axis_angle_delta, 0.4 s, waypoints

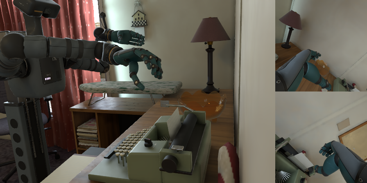R 653 -202 262, 51 -45 -73, 83 5 55, 45, tips 15 17 124, 21 77 125, 4 77 126, -12 78 122, -27 79 110. L 419 241 384, 68 -63 -37, -70 -71 -9, 96, tips 15 12 123, 21 -106 124, 4 -106 125, -13 -107 122, -28 -104 102. Camera 871 -826 374, -37 90 -21, 93 37 -7

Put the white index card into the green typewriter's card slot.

right position: -0.1 0.1 0.1; rotation: -0.04 0.90 -0.44 0.4; gripper: 4.5; thumb: 0.0 0.0 0.0; index: 0.0 0.0 0.0; middle: 0.0 0.0 0.0; ring: 0.0 -0.1 0.0; little: 0.0 0.0 0.0
left position: 0.0 0.0 0.0; rotation: 0.53 -0.67 0.52 0.1
